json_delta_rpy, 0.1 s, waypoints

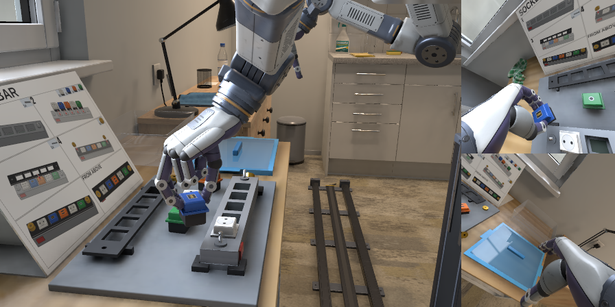R 309 -410 236, 0 0 -100, 100 0 0, 96, tips 15 -12 123, 21 106 124, 4 106 125, -13 107 122, -28 104 102. L 414 233 121, 0 0 -100, -89 -46 0, 26, tips 15 -26 124, 24 -68 125, 6 -67 125, -9 -41 58, -21 -40 52. Base. Camera 275 823 368, 13 -95 -28, -99 -14 0

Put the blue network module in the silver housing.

{"right": {"position": {"x": -0.3, "y": 0.3, "z": 0.8}}, "left": {"position": {"x": -26.6, "y": -42.3, "z": -0.4}, "rotation": {"roll": 0.0, "pitch": 0.1, "yaw": -14.5}, "grip": 0.12, "thumb": {"thumb_x": 1.6, "thumb_y": -17.0, "thumb_z": -4.7}, "index": {"index_x": -0.8, "index_y": 7.8, "index_z": -1.9}, "middle": {"middle_x": -0.8, "middle_y": 7.9, "middle_z": -2.7}, "ring": {"ring_x": -0.8, "ring_y": -1.7, "ring_z": -1.9}, "little": {"little_x": 0.2, "little_y": -0.4, "little_z": -0.4}}, "base": {"forward": -0.2, "left": 0.3, "turn_left": -0.1}}
